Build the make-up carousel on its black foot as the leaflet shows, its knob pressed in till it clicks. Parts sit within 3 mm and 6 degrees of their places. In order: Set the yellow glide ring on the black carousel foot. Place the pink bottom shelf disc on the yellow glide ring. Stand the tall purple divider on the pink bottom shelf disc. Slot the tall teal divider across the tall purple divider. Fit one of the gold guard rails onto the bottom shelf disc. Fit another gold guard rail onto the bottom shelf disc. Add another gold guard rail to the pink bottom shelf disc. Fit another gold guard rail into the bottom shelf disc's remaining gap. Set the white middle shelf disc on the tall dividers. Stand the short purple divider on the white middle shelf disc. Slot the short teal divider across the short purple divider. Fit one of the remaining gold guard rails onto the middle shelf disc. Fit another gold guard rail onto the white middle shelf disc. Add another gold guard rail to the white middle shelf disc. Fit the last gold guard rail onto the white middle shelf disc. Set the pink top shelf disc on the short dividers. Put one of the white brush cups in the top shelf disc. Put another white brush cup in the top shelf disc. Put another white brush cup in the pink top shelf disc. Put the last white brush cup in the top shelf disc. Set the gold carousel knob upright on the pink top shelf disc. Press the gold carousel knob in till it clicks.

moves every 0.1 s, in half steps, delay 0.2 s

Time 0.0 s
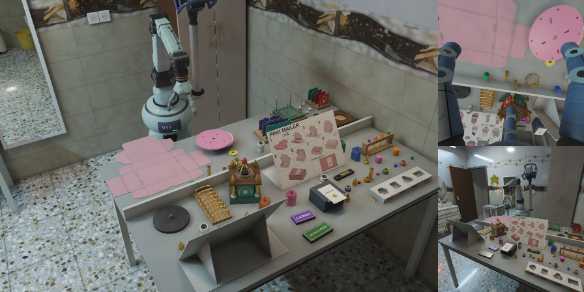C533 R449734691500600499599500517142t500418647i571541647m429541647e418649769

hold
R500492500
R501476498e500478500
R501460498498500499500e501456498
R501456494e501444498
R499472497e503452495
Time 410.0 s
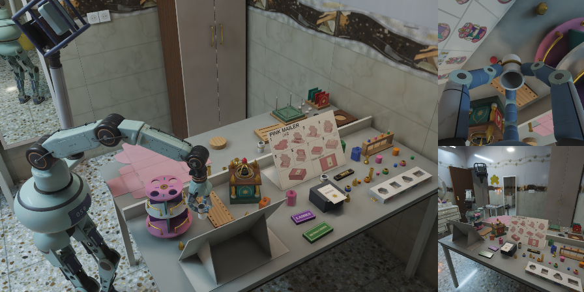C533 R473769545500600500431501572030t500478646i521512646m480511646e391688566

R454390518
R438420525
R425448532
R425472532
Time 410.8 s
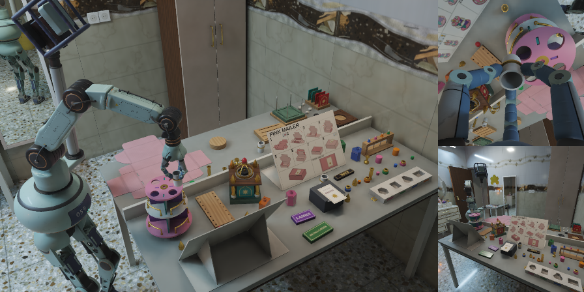C533 R449735554501600500431501572030t500478646i521512646m480511646e366655574

hold
hold
hold
R501518498501498503500
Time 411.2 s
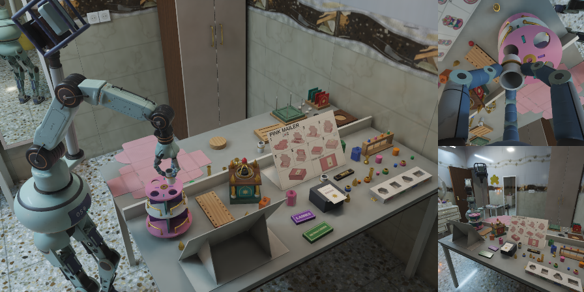C533 R443734556500600500431500572030t500478646i521512646m480511646e361651575

R502536497
R504542497499500502500
R500538500i486490493m513494495
R499532502
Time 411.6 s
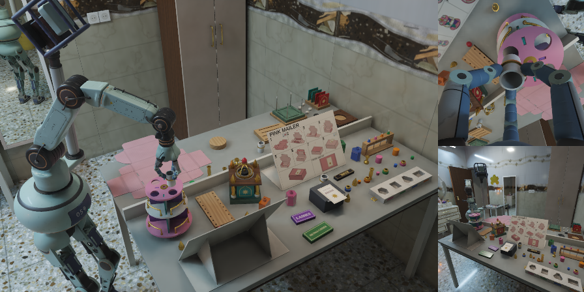C533 R444738556499600500430499572030t500478646i521512646m480511646e363652574

R500522500
hold
R500502500
R500500500
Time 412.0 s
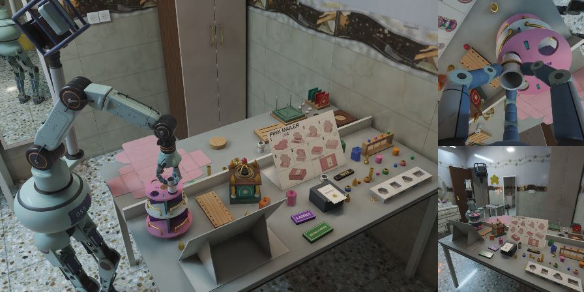C533 R444745556499600500430499572030t500478646i521511646m481511646e365654574

hold
R500500500498500499500
R499502502
R498504503499500497500
R499504502i486491493m512493494
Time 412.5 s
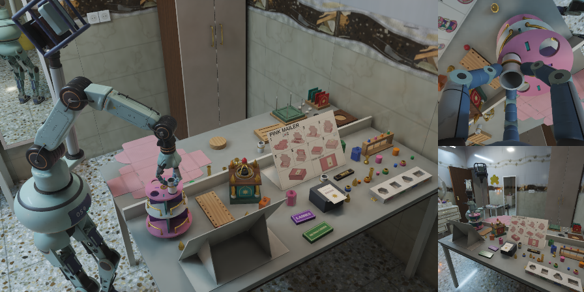C533 R444746556499600499430500572030t500478646i521511646m481511646e365654574

R498502499499500497500
hold
R500498500
hold
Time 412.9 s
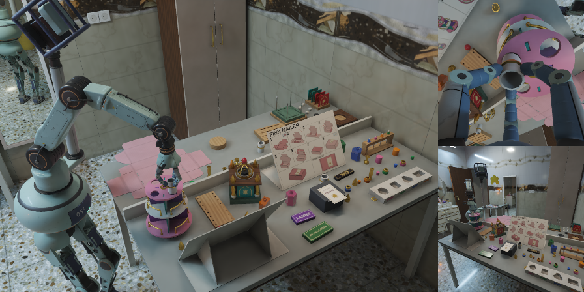C533 R443747556501600498430502572030t500478646i521511646m481511646e364653574

hold
R500502500
R500504500
R500506500
R500508500
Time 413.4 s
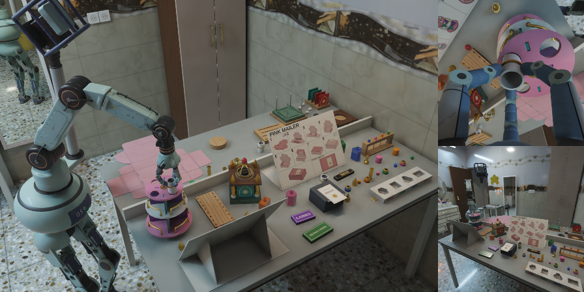C533 R444747556501600498430502572030t500478646i521511646m481511646e364653574

R500508500
R500508500
R500508500
R500510500
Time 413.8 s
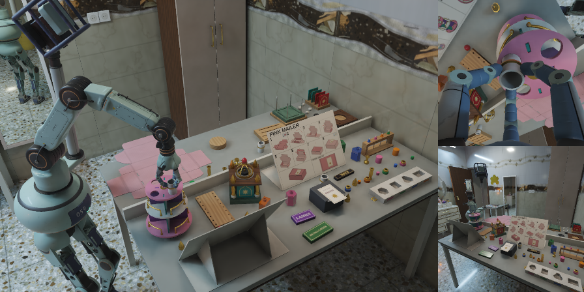C533 R444748556501600498430502572030t500478646i521511646m481511646e364653574

R500512500
R500512500i485492493m511493495
R500512500
R500510500
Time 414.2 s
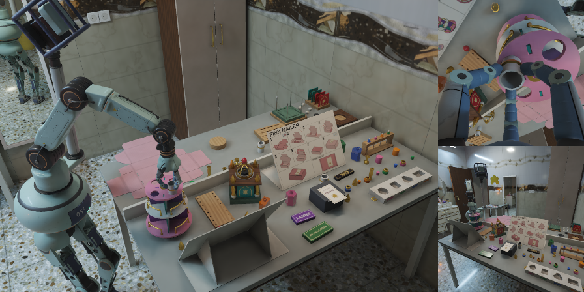C533 R444751556501600498430502572030t500478646i521511646m481511646e365654574

R500510500
R500512500
R500512500
R500510500
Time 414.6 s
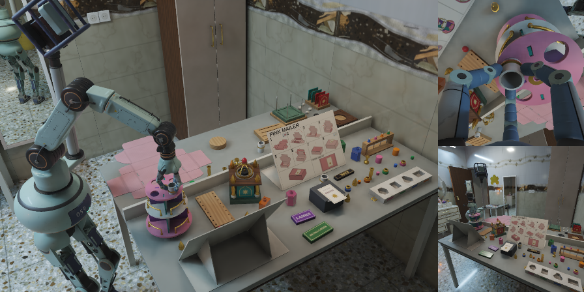C533 R444753556501600498430502572030t500478646i521512646m480511646e366655574

R500508500
R500506500
R500506500
R499506502t501511495i486491493
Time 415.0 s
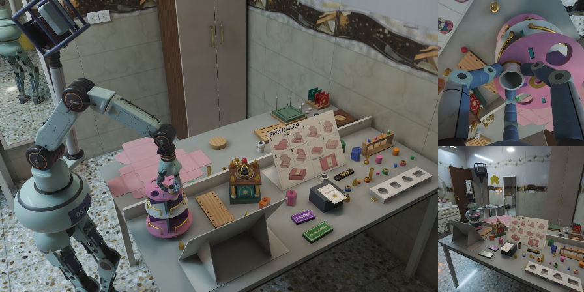C533 R444755556501600498430502572030t500478646i521512646m480511646e367655574

R499506502
R500500500
hold
hold
hold
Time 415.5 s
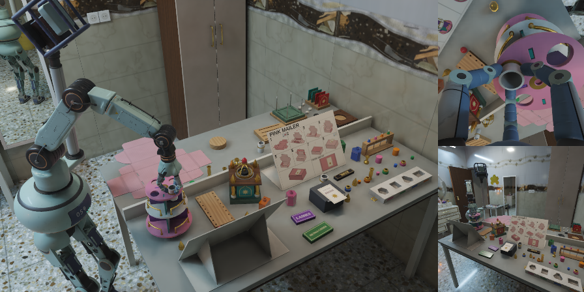C533 R444756556501600498430502572030t500478646i521512646m480511646e367655574

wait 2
Rt500509497i489492495m510495496
Rt500503499i496497499m504498499
Rt500499500i501500500m499500500
Rt500497500i502502500m497501500
Rt500496500i504503500m496502500
Rt500494500i505503500m495504500
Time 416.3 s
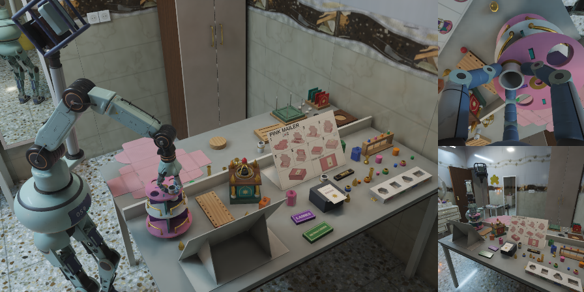C533 R444756556501600498430502572032t500476647i522512647m479511647e367655574

Ri503502500
hold
hold
hold
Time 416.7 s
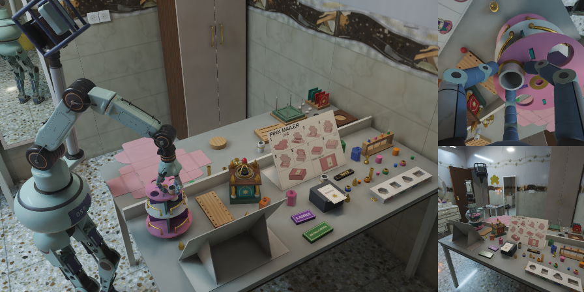C533 R444756556501600498430502572043t500470647i526515647m474514647e367656574

R496476495500502500500
R488450484500504500500t500498500i502501500m498501500
R470440460500512500500
R450444433502520501500m499501500
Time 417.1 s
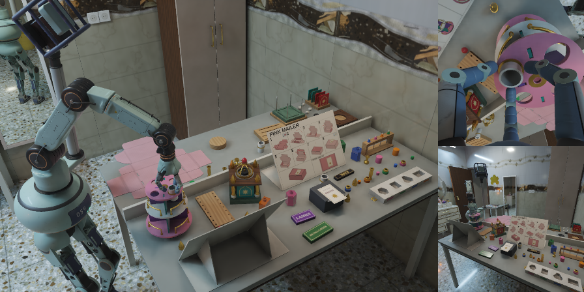C533 R443752555501600498431502573045t500469647i526515647m473515647e366655574

R438458415502524501500
R432474409502526501500
R434484413501524503500
R443490425501522503500
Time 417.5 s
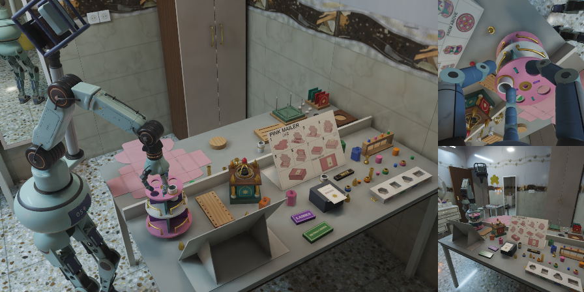C533 R432742539501600499443501582049t500468647i528516647m472516647e357649570

R451494436499520502500
R458496444499516502500
R467496456500512500500
R476496468500508500500
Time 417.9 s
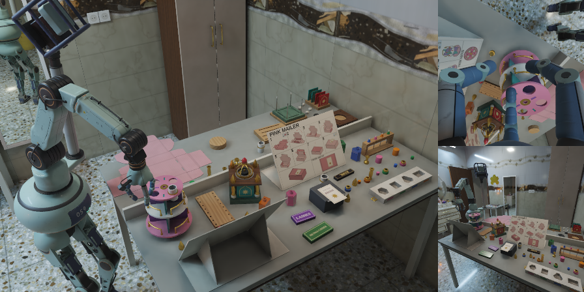C533 R420740523500600500457500590049t500468647i528516647m472516647e350647565

R486498483499504502500
hold
hold
R502500501500500500500
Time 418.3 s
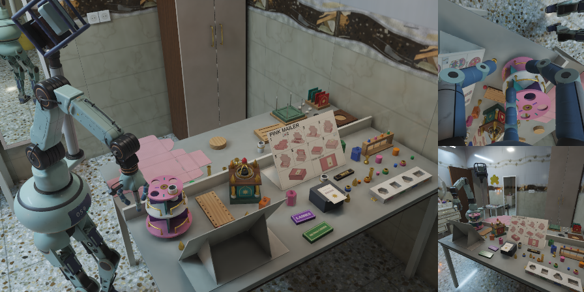C533 R415739517500600500462500593049t500468647i528516647m472516647e348646563

B499500501
B494501508
B483502520
B470504535
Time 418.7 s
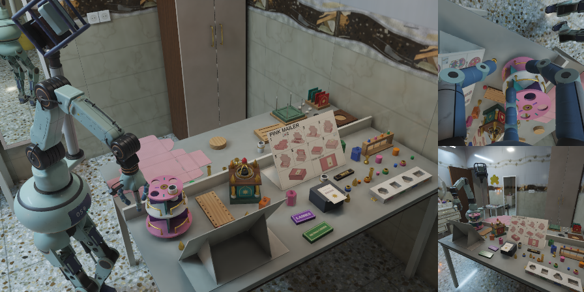C533 R415739518499600500462500592049t500468647i528516647m472516647e348646563

B459505549
B450506559
B445506565
B442506569
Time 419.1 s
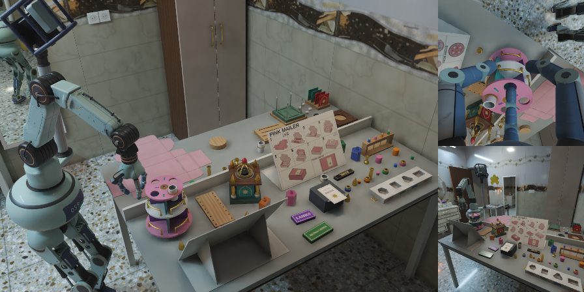C533 R410739538499600500451499587049t500467647i528516647m472516647e340646573

B441505571
B442505569
B447505563
B454505555
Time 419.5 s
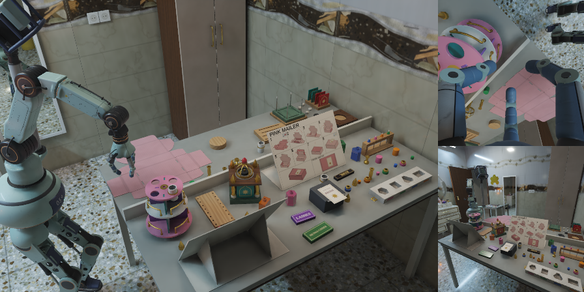C533 R395739571499600500434500575049t500467647i528516647m472516647e319646590

B463504545
B475503531
B487502517
B497501505
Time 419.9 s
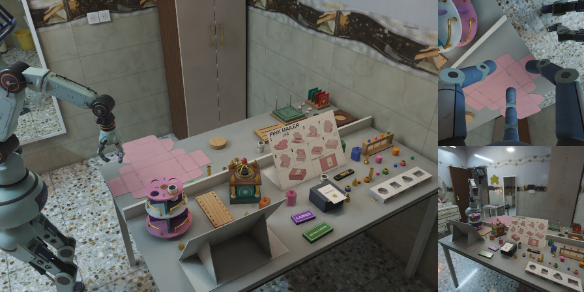C533 R378739592500600500423500563049t500467647i528516647m472516647e300646600

B501504505
B502508511
B502513519
B502518526
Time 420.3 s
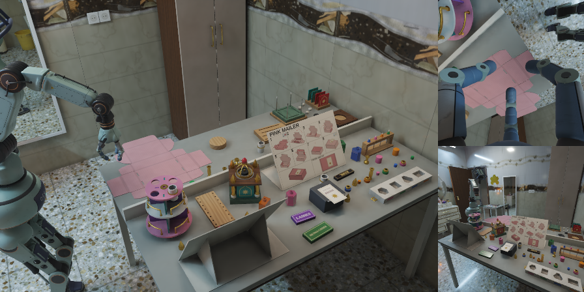C533 R378739596499600500421499561049t500467647i528516647m472516647e297646602

B502522532
B502524536
B502527541
B502531546
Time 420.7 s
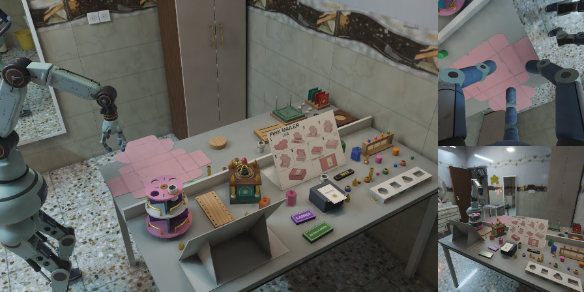C533 R378739616499600500416500554049t500467647i528516647m472516647e297646613

B502533549
B503535552
B503536555
B503536555
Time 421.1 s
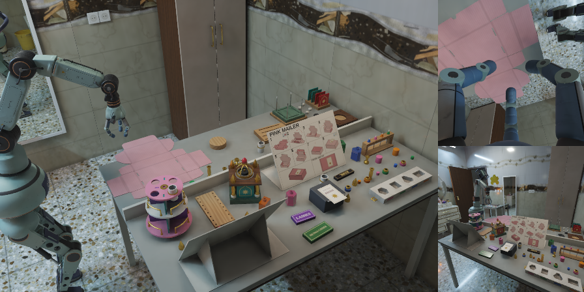C533 R373739647499600500409500542049t500467647i528516647m472516647e294646632

B503538557
B503538556
B503537554
B503536553
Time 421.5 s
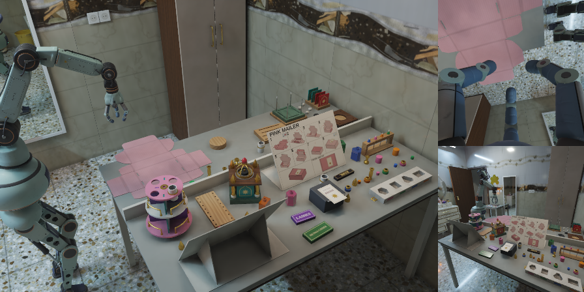C533 R363739684500600500403500526049t500467647i528516647m472516647e287646655

B503533550
B503531548
B502528543
B502526539
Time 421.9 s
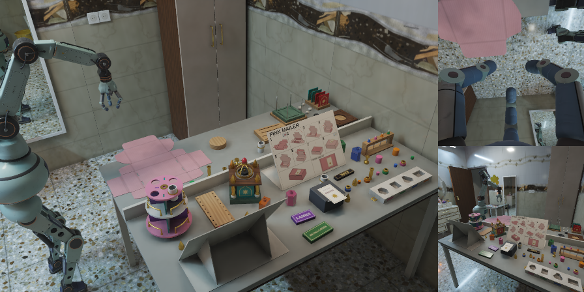C533 R347739716500600499400500510049t500467647i528516647m472516647e277646676

B502522533
B502518527
B502514521
B502510516
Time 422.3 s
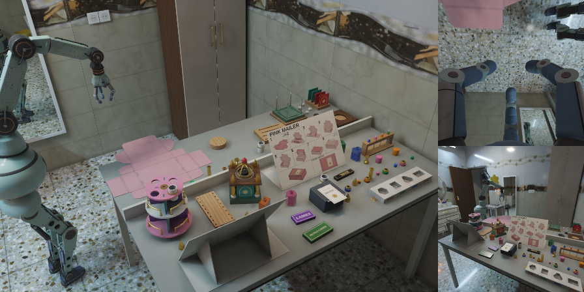C533 R333739737500600499400500498049t500467647i528516647m472516647e267646690

B501506509
hold
B503502498
B509503496
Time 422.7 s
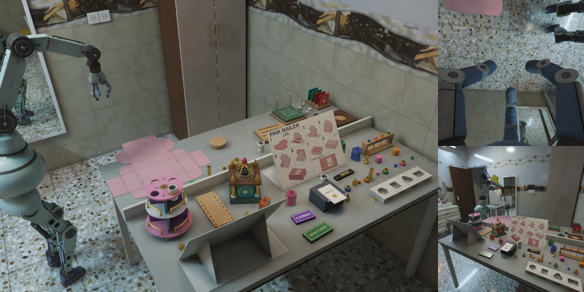C533 R327739744500600499400500494049t500467647i528516647m472516647e263646696

B516505493
B522507490
B527509488
B531511486
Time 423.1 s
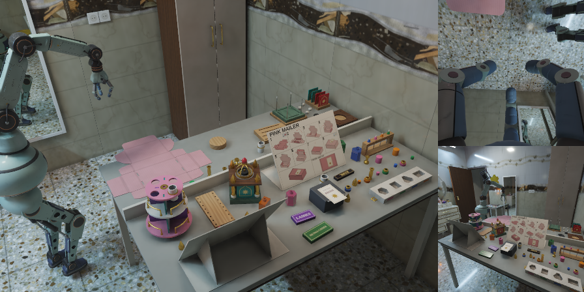C533 R330739747500600500400500496049t500467647i528516647m472516647e264646699

B536513483
B541514481
B546515478
B550516477
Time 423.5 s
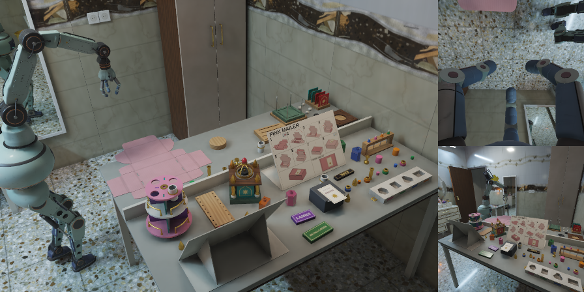C533 R340739756500600500400500501049t500467647i528516647m472516647e271646710

B554517475
B558519473
B561520472
B563520471
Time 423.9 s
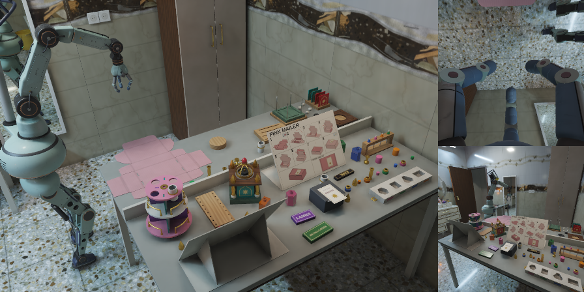C533 R356739769500600500400500508049t500467647i528516647m472516647e283646728

B566521470
B567522469
B567522469
B568521468
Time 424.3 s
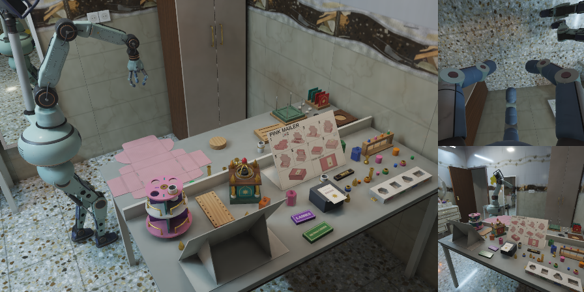C533 R377739785500600500401500517049t500467647i528516647m472516647e300646750

B570522467
B568522469
B567521470
B567521469
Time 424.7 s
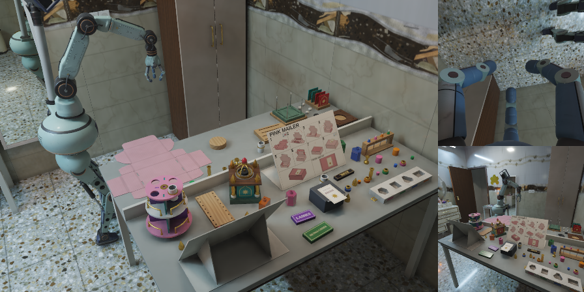C533 R401739799500600500404500527049t500467647i528516647m472516647e321646772

B566521469
B564520470
B560519472
B557519473
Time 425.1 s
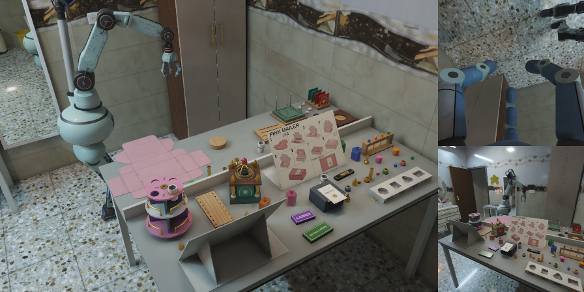C533 R424739811500600500407500536049t500467647i528516647m472516647e342646791

B552517476
B550516477
B545515479
B540514481
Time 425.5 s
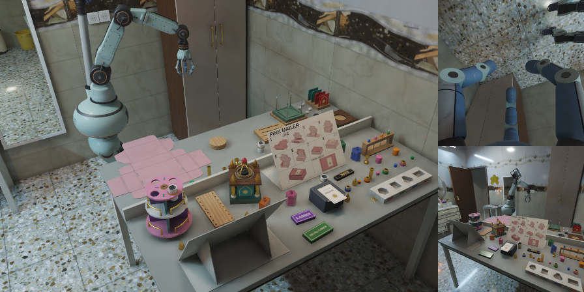C533 R445739818500600500410500543049t500467647i528516647m472516647e363646805

B536512484
B531510486
B526509488
B519507491
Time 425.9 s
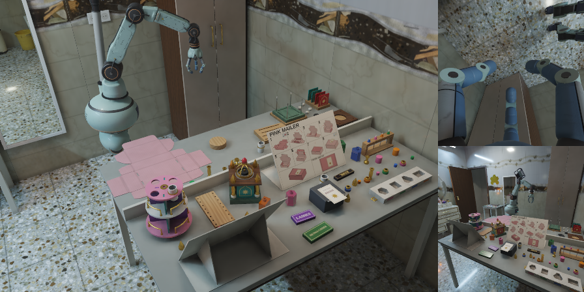C533 R461739823499600500412500548049t500467647i528516647m472516647e378646815

B514505493
B508503496
hold
hold
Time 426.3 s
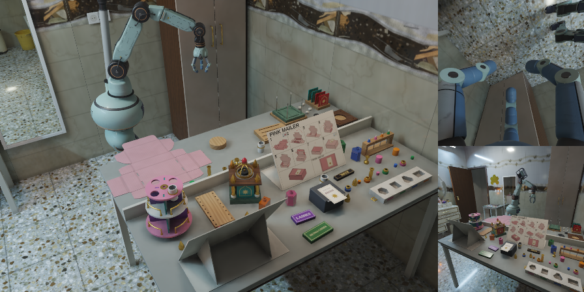C533 R468739825499600500414500550049t500467647i528516647m472516647e386646819

hold
B503500498
B511501492
B521501484
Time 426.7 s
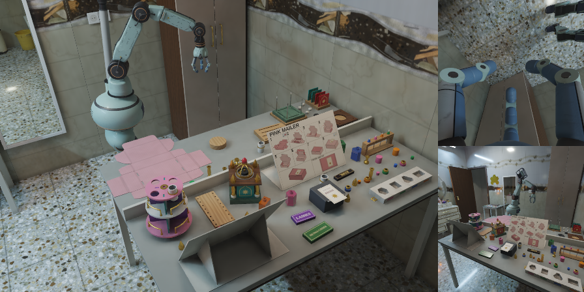C533 R468739824500600500414500550049t500467647i528516647m472516647e387646820

B531500475
B540500469
B549500462
B554500458
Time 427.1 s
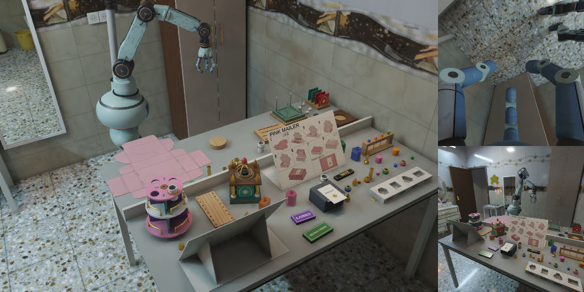C533 R478739820500600500417500555049t500467647i528516647m472516647e395646820

B560499453
B564499450
B565499448
B567499446
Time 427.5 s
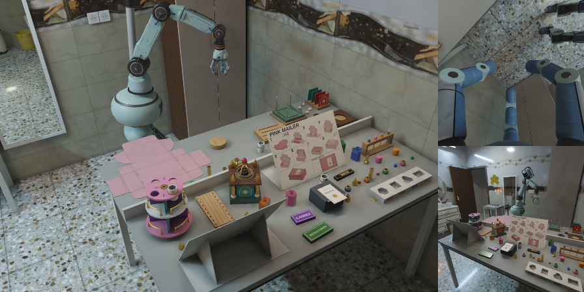C533 R501739808500600500425500566049t500467647i528516647m472516647e418646819

B566498448
B565498449
B559499453
B555500456
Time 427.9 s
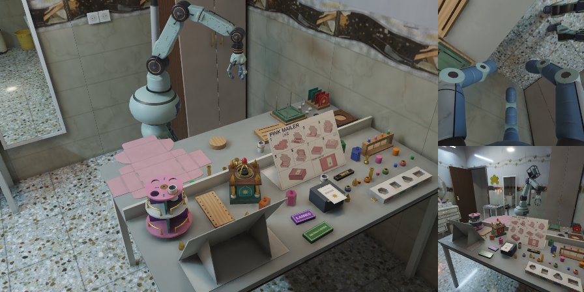C533 R527739789500600500436500577049t500467647i528516647m472516647e446646814

B547500463
B540500468
B531500475
B523500482
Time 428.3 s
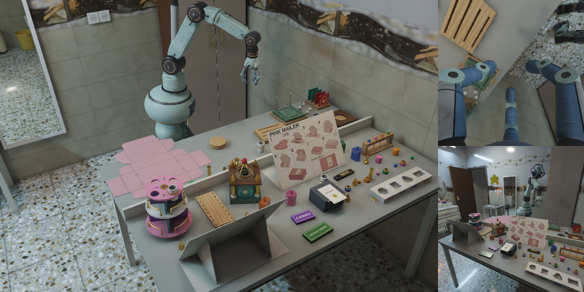C533 R545739772499600500447499585049t500467647i528516647m472516647e469646806

B512500491
hold
hold
hold
